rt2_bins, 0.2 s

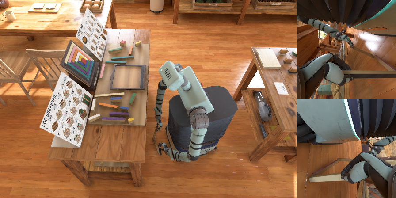R 323 -134 184, 45 24 -86, -32 94 9, 0, tips 9 33 104, 16 36 101, 1 51 105. L 363 87 231, 50 -27 -82, 6 96 -28, 8, tips 11 -29 104, 18 -48 105, 4 -51 105. Base. Camera 654 821 2048, -15 -58 -80, -97 25 -1

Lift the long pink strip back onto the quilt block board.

0 128 128 128 128 128 128 255 128 128 128 128 128 128 128 128 128 128 128 129 128 128 128 255 128 128 128 128 128 128 128 128 128 128 128 128
